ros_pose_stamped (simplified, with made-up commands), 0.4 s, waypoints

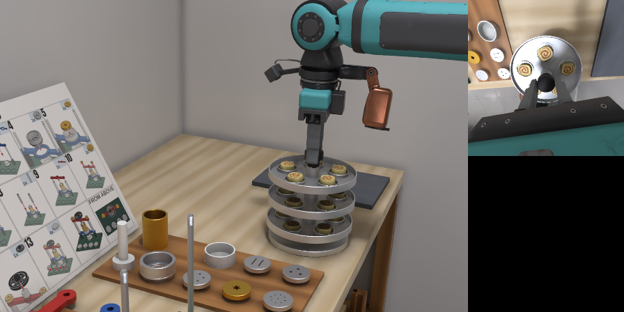R 519 -280 168, -1 0 -100, -23 -97 0, 32. Camera 623 743 536, 3 -94 -35, -100 -4 2
pose: {position: {x: 0.5191, y: -0.2801, z: 0.1682}, orientation: {x: -0.993, y: 0.115, z: 0.003, w: 0.001}}
gripper: {position: 0.0322}

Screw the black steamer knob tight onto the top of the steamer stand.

pose: {position: {x: 0.5203, y: -0.2795, z: 0.1679}, orientation: {x: -0.943, y: -0.334, z: 0.000, w: 0.002}}
gripper: {position: 0.0472}
